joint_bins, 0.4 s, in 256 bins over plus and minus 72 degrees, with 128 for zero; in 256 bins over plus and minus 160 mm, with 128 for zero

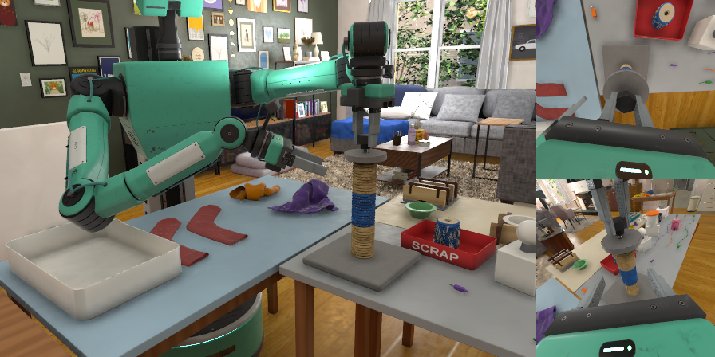R joints 54 13 -53 98 -133 50 7, 662 132 883, 49 79 -38, 85 -53 0, 79. L joints 98 30 -86 70 -86 101 137, 716 218 938, -1 1 -100, 99 11 0, 30. Torso joints 466. Base. Camera 1381 -404 1098, -84 47 -26, 50 87 -3

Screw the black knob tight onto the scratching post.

128 128 128 128 128 128 128 183 127 128 128 128 128 127 128 0 128 128 128 128
